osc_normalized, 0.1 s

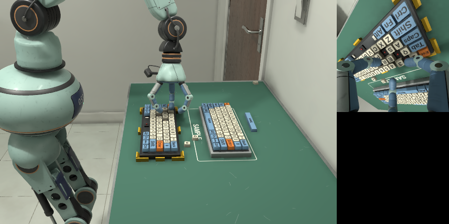R 420 -179 50, -3 -27 -96, 91 40 -14, 55, tips 0 -36 137, 31 18 136, -31 18 137. Base. Camera 380 -1203 540, 3 90 -43, 100 -3 0

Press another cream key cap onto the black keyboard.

[0.000, -0.009, 0.001, 0.000, 0.000, 0.000, 0.22, 0.000, 0.000, 0.000, 0.000, 0.000, 0.000, 0.000, 0.000, 0.000, 0.000, 0.000, 0.000]
